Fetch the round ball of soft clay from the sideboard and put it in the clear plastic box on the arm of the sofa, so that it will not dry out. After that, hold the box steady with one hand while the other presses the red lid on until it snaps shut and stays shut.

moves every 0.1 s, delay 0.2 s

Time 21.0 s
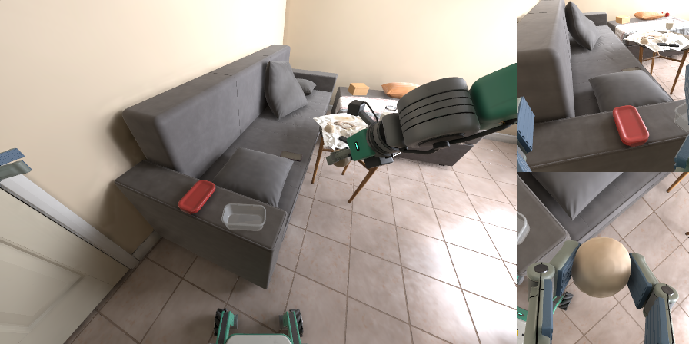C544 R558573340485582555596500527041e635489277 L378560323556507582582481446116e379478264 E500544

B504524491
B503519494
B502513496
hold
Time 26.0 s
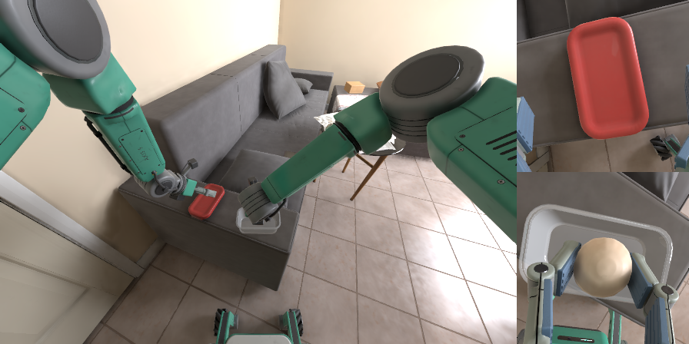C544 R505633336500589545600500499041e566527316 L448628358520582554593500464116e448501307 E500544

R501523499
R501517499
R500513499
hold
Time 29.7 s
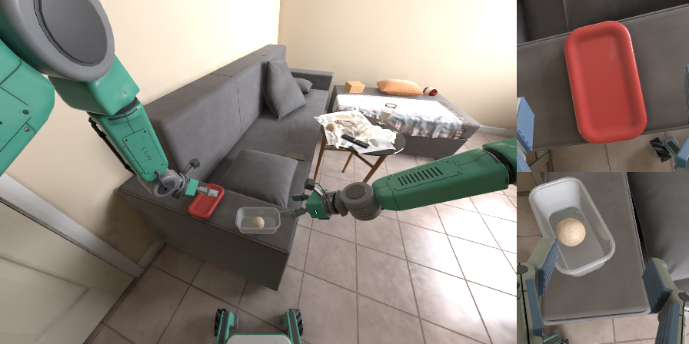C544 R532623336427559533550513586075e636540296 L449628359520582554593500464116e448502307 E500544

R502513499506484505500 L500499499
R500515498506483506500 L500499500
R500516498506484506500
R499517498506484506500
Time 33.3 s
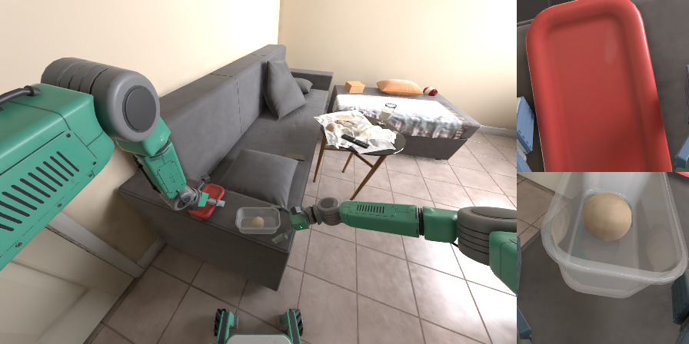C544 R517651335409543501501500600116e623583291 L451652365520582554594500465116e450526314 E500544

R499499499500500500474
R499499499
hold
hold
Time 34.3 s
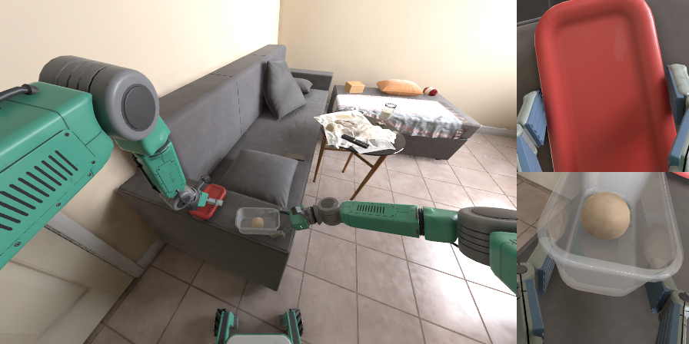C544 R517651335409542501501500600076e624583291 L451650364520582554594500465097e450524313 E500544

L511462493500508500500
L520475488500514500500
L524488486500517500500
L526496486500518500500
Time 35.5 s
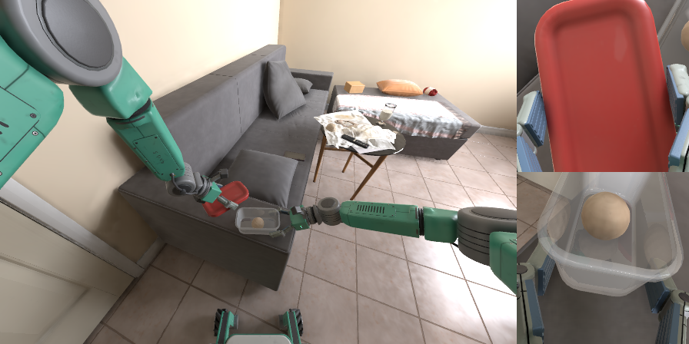C544 R517651336409542501501500600076e623583291 L476631351546582534559501419097e448505308 E500544

L525500485499518500500
L524500485500517500500
L524500484500517499500e503507502
L524500484500518499500e504508502
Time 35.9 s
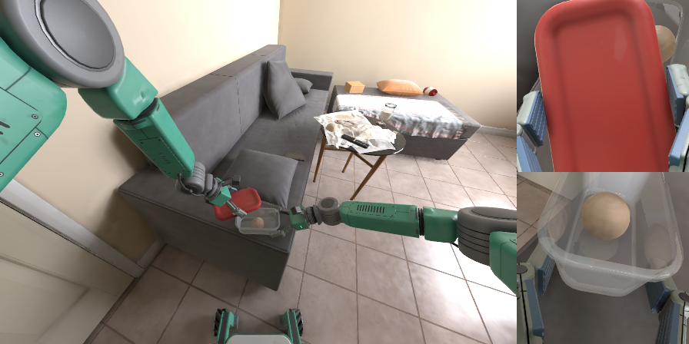C544 R517651335409542501501500600076e623583291 L487632345553583520535501406097e448506309 E500544

L523501486500517500500e509508501
L524503486500515500500e511510501
L519505489500511500500e506512503
L513507493500507500500e502513504
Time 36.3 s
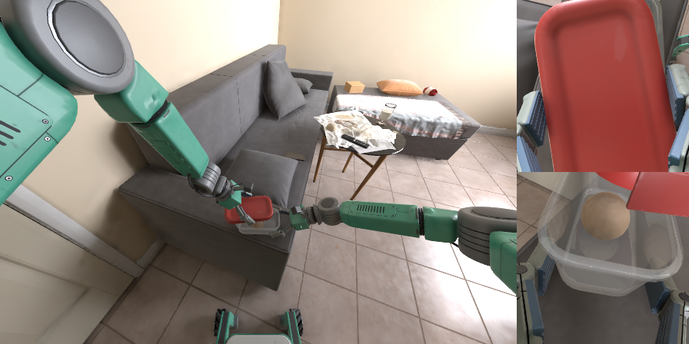C544 R517651335409542501501500600076e623583291 L498632339556582506509501400097e450509309 E500544

L506505496e500510503
hold
hold
hold
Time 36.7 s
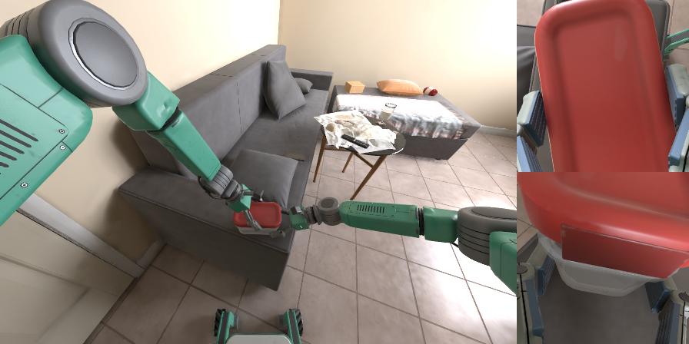C544 R517651335409542501501500600076e623583291 L505635336556583499497501400097e451513310 E500544

L499501498500501499500
L499504497
L499506497
L499506497500500500500
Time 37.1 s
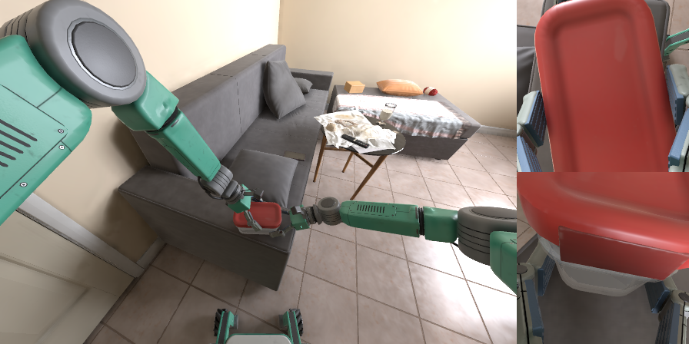C544 R517651336409542501501500600076e623583291 L505636336557582498497500400097e450514311 E500544

L499505498
L499503499
L498501500
L498501501
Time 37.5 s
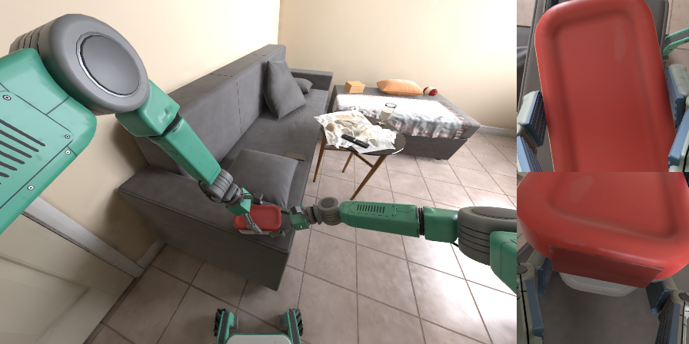C544 R517651335409542501501500600076e623583291 L505639335557582498496500400097e450516312 E500544

L499502502
L499502503
L499502503
L499502502
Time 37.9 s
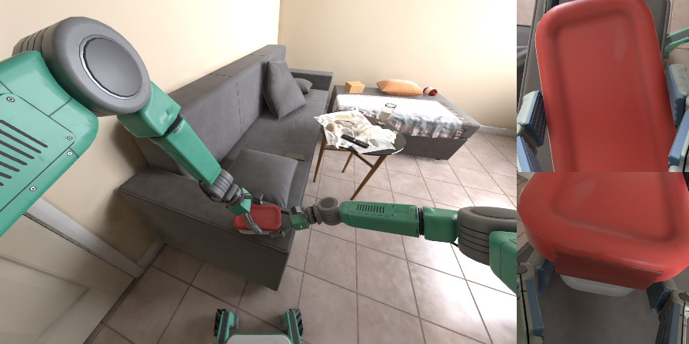C544 R517651336409542501501500600076e623583291 L505639336557582498497500400097e450516312 E500544

hold
L499499500
L500499499
L500500498
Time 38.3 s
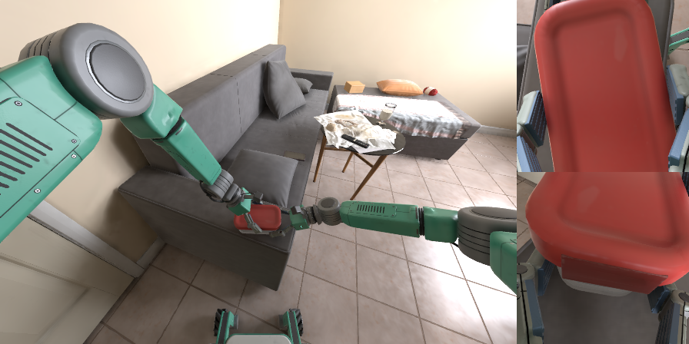C544 R517651336409542502502500600076e623583291 L505640336557582498497500400097e451517312 E500544

L500500498
L501500498
L500501499
L499501499
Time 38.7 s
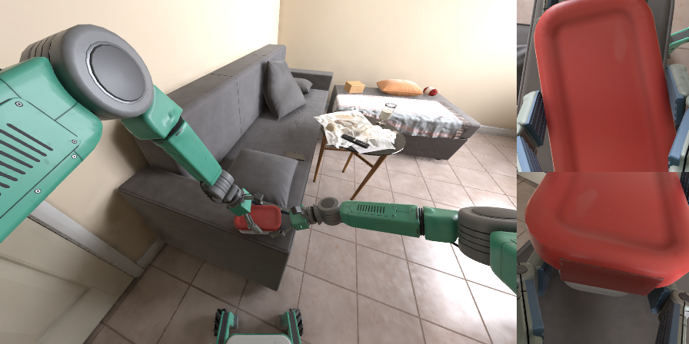C544 R517651336409542501502500600076e623583291 L505641336557582498497500400097e451518312 E500544

hold
hold
L499503499
L499505499
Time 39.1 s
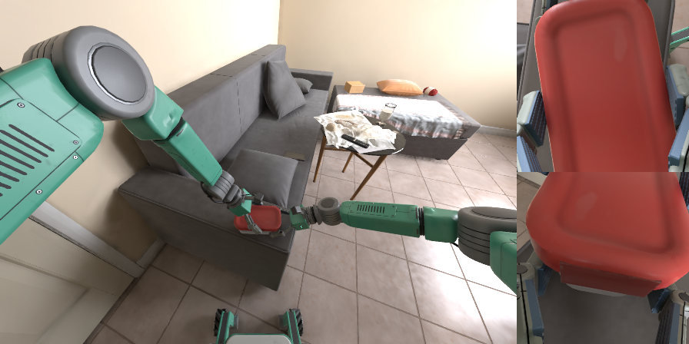C544 R517651336409542501502500600076e623583291 L505641336556583498497500400097e451518312 E500544

L499507499
L499509499
L499510499
L499513499
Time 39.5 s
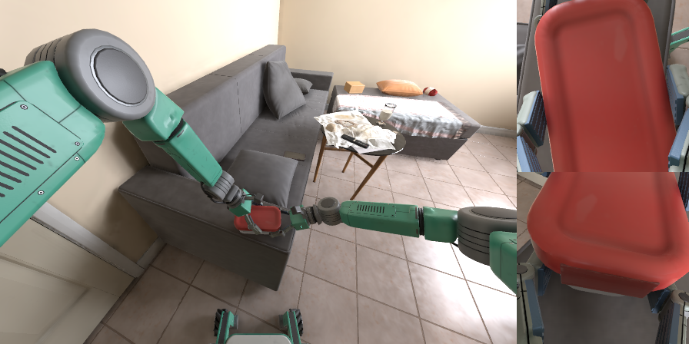C544 R517651336409542501502500600076e623583291 L505641336557582498497500400097e451519313 E500544

L499515499
L499517499
L499518499
hold
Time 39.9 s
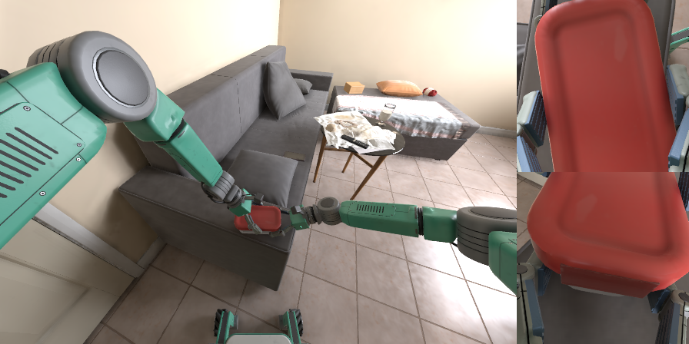C544 R517651337410543501502500600076e623583292 L505642337557582498497500400097e451519313 E500544

hold
L499514499
L499510499
L499506499
L499503498
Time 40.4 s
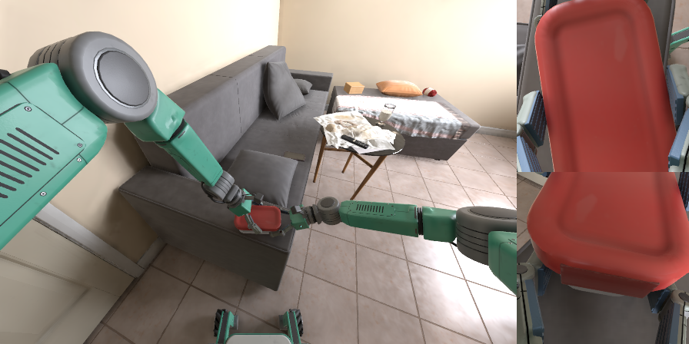C544 R517651337410543501502500600076e623583292 L505642337557582498497500400097e451519313 E500544

L499499498
L499496498
L499495499
L499495499
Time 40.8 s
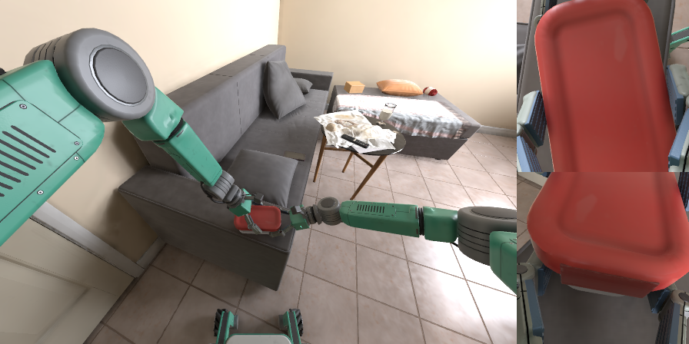C544 R517651336409542501502500600076e623583291 L505641336556583498497500400097e450518312 E500544

hold
hold
L499498499500500500500
hold
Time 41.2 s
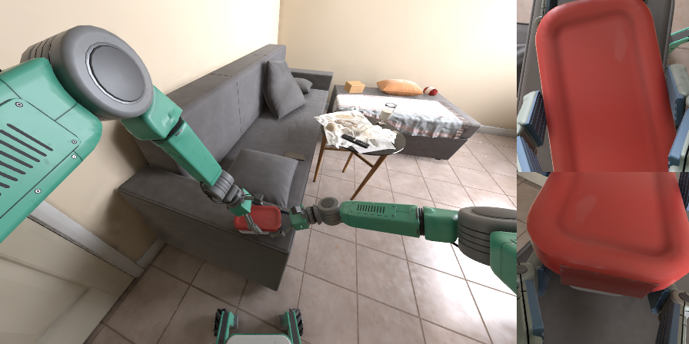C544 R517651335409542501501500600076e623583291 L505641336557582498497500400097e450518312 E500544

hold
hold
R499499500501500500532 L499498499500500500519
hold
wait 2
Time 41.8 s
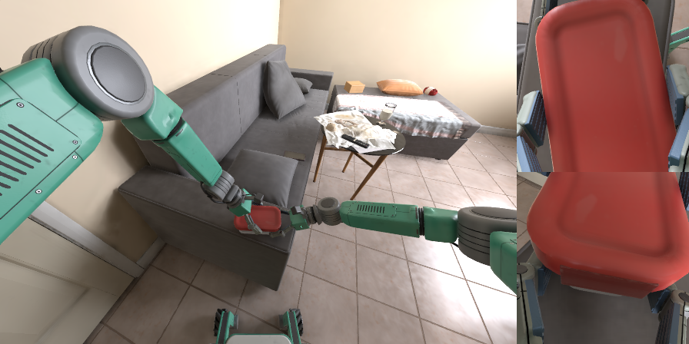C544 R517651335409542501501500600076e623583291 L505641336556583498497500400097e451518312 E500544

hold
R500498499
hold
R507493499 L493490499500500499500
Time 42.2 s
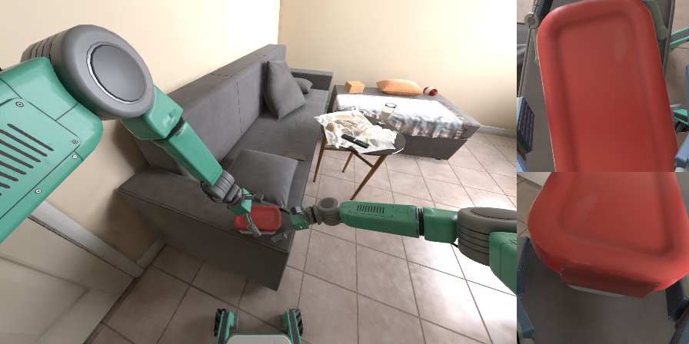C544 R517651336409542501501500600108e623583291 L505641336556583498497500400116e451518312 E500544

R516487499 L486479499
R525482499 L480470500
R531479498 L477466500
R533478499 L476465500
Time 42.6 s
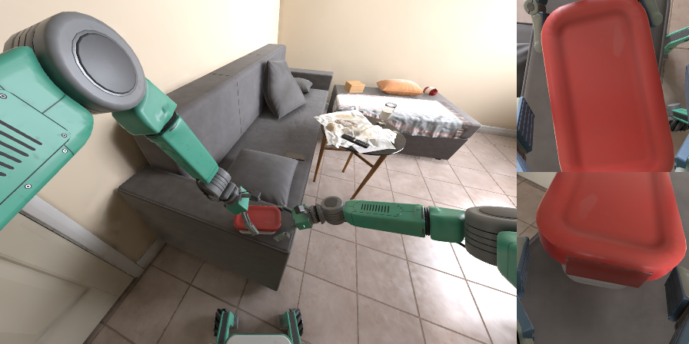C544 R521649335409542502502499600108e627581290 L502637336557582498497500400116e448514311 E500544

R531479499 L476466499500501500500
R528481498e518489488 L478469499
R525483498 L481473500
R515489499 L488483500
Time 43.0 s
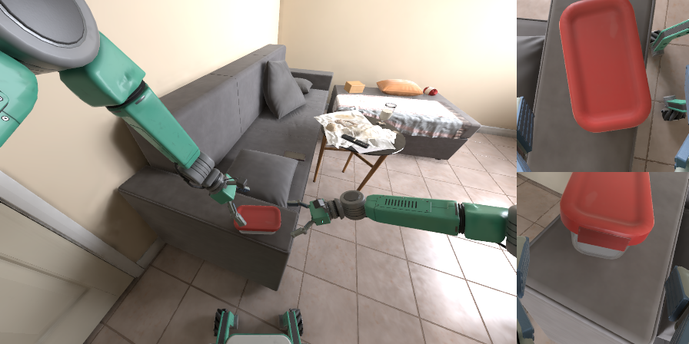C544 R536639335409542502502499600108e639572284 L491620336557582498497500400116e442497305 E500544

R505495500
R499498500
hold
hold
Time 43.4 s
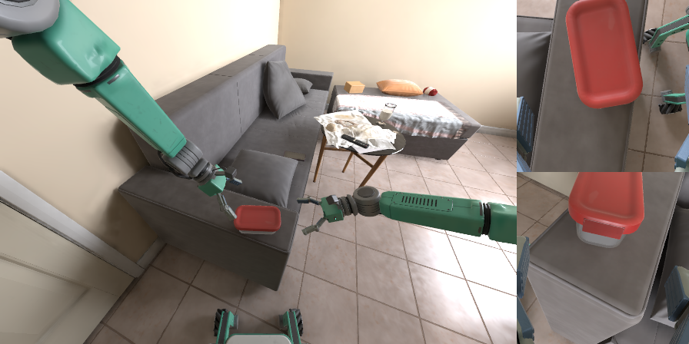C544 R542636335409542502501499600108e642570282 L487615337557582498496500400116e441493304 E500544

hold
hold
hold
hold
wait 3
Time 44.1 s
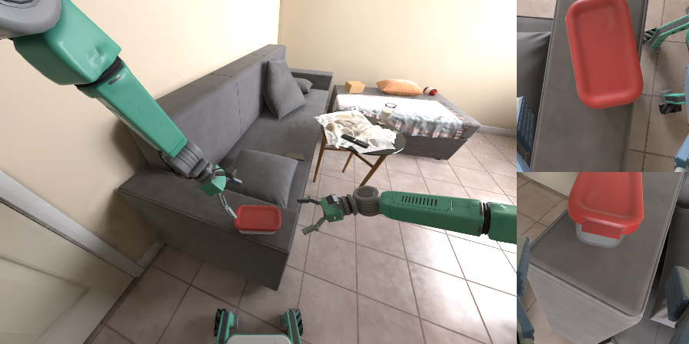C544 R542636335409542501501500600108e642570282 L487615337557582498496500400116e441493304 E500544

hold
hold
hold
hold
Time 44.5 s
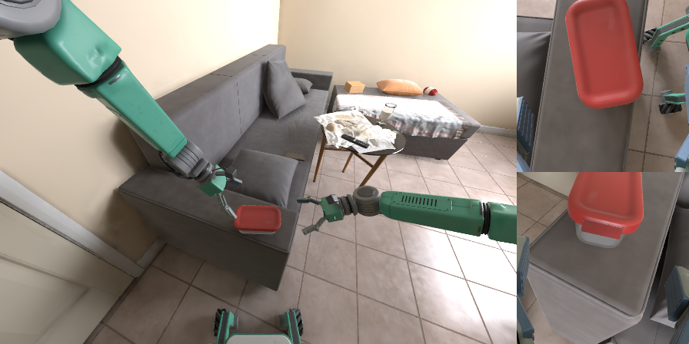C544 R542636335409542501501500600108e642570282 L487615336557582498496500400116e441493304 E500544

hold
hold
hold
hold
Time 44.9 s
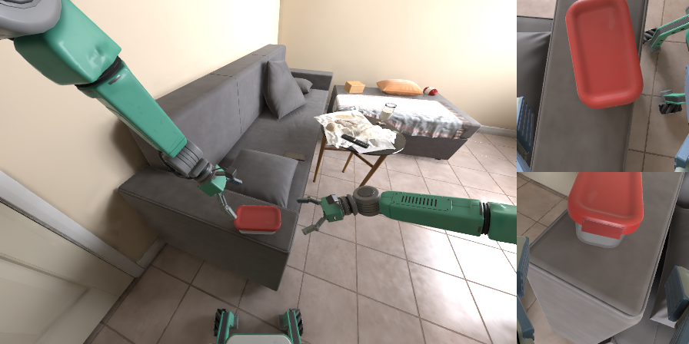C544 R542636335409542501501500600108e642570282 L487615336557582498496500400116e441493304 E500544

done
